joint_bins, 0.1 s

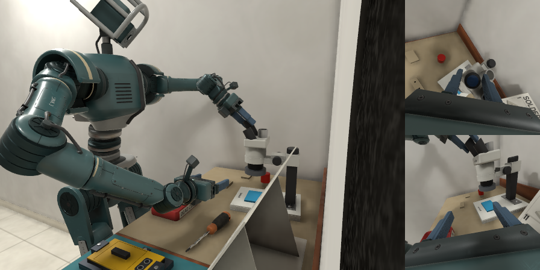R joints 58 52 -102 97 -156 -31 30, 429 -63 139, 26 96 -11, 97 -26 2, 90. L joints 89 36 -91 119 42 -94 121, 516 138 294, 71 17 -68, 50 -80 32, 44. Torso joints 491. Base. Camera 631 -758 418, -31 93 -18, 95 31 -2

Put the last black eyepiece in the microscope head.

130 135 125 136 135 135 126 130 130 128 130 132 131 124 129 103 128 128 128 128
